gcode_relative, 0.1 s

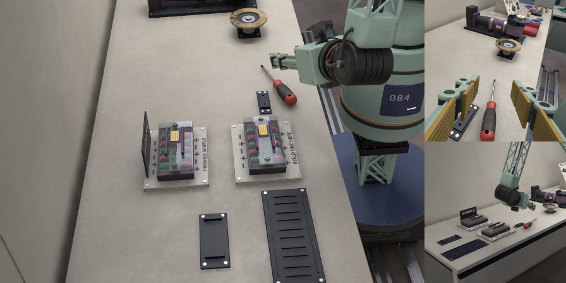R 266 -368 143, -83 -29 -48, -32 95 0, 60. Camera 1418 -556 933, -74 -1 -68, 4 100 -6

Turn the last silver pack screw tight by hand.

G91 G1 X-0.6 Y-0.1 Z10.2 A0.0 B0.0 C0.0 S59.6
